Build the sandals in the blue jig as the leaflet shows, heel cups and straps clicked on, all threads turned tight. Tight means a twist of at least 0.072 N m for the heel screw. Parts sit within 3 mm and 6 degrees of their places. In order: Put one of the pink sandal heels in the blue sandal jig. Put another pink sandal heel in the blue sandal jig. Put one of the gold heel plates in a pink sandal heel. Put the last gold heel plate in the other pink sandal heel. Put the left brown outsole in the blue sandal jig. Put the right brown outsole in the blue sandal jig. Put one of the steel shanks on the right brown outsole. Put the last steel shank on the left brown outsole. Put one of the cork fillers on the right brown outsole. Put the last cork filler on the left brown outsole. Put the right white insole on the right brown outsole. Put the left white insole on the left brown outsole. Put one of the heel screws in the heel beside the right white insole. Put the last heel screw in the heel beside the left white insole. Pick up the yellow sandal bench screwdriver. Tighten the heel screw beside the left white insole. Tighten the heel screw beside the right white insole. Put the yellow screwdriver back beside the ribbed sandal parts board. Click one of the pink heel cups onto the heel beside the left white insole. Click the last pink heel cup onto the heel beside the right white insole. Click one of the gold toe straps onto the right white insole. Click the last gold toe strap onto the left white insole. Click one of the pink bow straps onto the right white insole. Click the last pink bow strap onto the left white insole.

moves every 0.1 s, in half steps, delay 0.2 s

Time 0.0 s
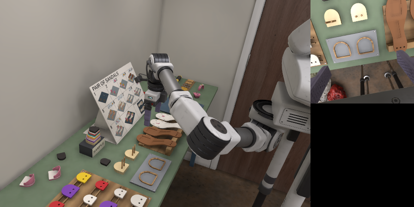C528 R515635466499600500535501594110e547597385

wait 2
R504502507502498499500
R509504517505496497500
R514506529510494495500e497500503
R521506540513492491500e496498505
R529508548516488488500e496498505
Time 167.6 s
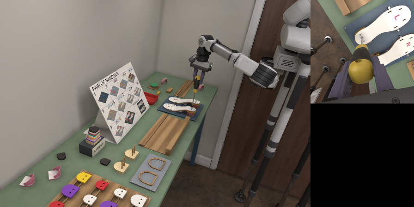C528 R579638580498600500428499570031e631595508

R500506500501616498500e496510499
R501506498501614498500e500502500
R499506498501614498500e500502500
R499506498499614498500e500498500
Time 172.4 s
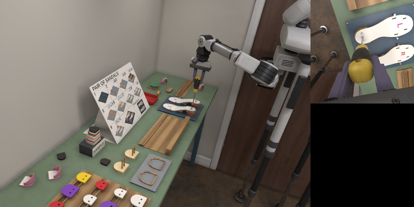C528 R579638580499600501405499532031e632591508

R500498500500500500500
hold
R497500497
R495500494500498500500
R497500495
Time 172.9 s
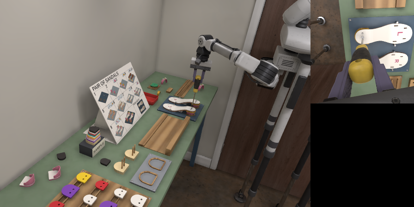C528 R579638580499600501402499520031e633590508

hold
hold
hold
R500506500498512499500
R500514500498530499500
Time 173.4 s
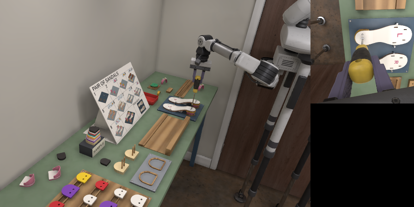C528 R578638580499600501402499519031e633590508

R500512500500564500500
R500504500500598500500
R500504500500614500500e483544495
R500504500500618500500e497514497
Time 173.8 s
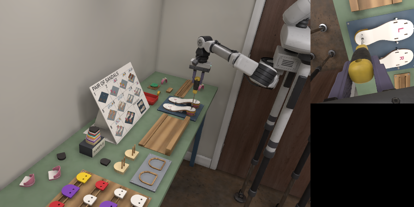C528 R578640580499600500409499542031e631594508

R500504500500618500500e496512499
R498504499500618500500e500500500
R498504499501618498500e498504499
R498504499500618500500e502496501
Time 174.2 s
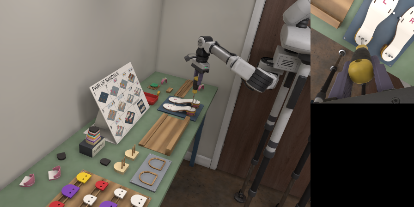C528 R578640579498600500471500596031e629600507

R500504500500618500500e498506501
R500504500500612500500e498504501
R498504499500586500500e502494501
R500504500500558500500
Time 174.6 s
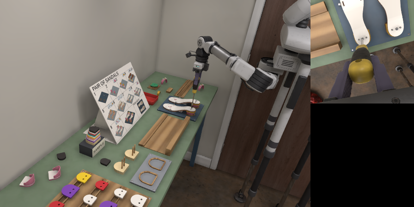C528 R578640579499600500553500585031e629600507

R500504500500544500500e495506503
R499504502498540499500
R499504502498538499500
R500504500500544500500e502496501
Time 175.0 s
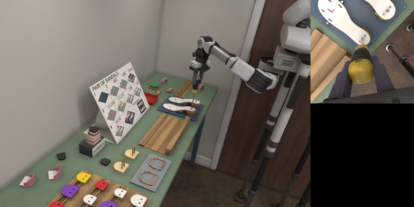C528 R578640579499600501587501549031e629600507

R500504500500570500500e507490498
R500504500500600500500e504492499
R500504500500614500500e500500500
R500504500500612500500e500502500
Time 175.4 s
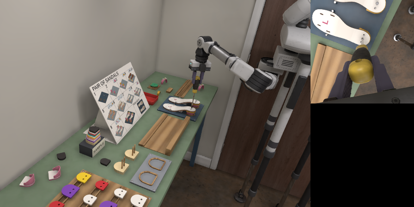C528 R578640580499600500599501513031e628600507

R500504500500586500500e504490501
R499504502500558500500
R500504500500544500500e498506499
R500504500500540500500
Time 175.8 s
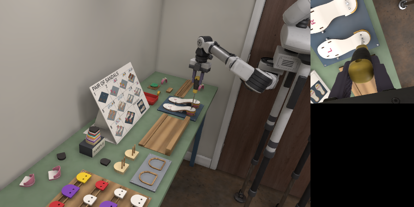C528 R578640580499600500582501442031e628599507

R500504500500538500500
R500504500500544500500e504492501
R500504500500570500500e506488500
R500504500500600500500e504494499
